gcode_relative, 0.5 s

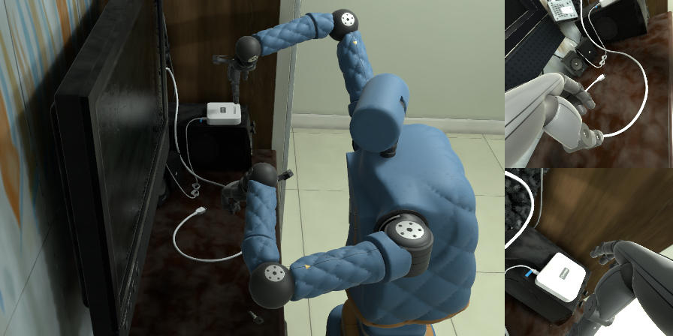R 492 -456 1096, 7 -5 -100, 7 -100 5, 96, tips 17 -24 116, 30 118 117, 6 119 118, -19 119 114. L 459 -18 953, -5 -6 -100, -67 74 -1, 38, tips 17 -19 124, 26 -74 125, 6 -74 124, -13 -40 67. Camera 456 1276 1988, -1 -82 -57, -100 -1 3

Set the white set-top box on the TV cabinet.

T1 G91 G1 X-2.4 Y-0.1 Z-29.7
T2 G91 G1 X-1.3 Y1.1 Z-30.0 A0.2 B-0.4 C0.0 S38.5
